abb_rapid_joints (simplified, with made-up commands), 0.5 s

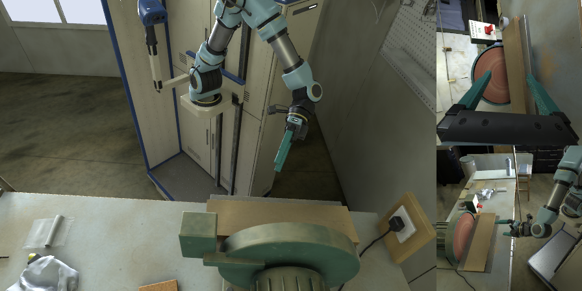R joints 9 21 18 118 97 -65 -138, 677 -288 286, 30 -82 -49, -16 46 -87, 80. Torso joints 723. Camera 918 -756 842, -52 49 -70, 67 74 2
MoveAbsJ [9.4,21.0,17.5,117.8,97.3,-64.6,-137.6], v10, fine, tool0;
g_MoveTo 80.0;
Set_torso [723.1];

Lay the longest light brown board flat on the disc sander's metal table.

Stop;
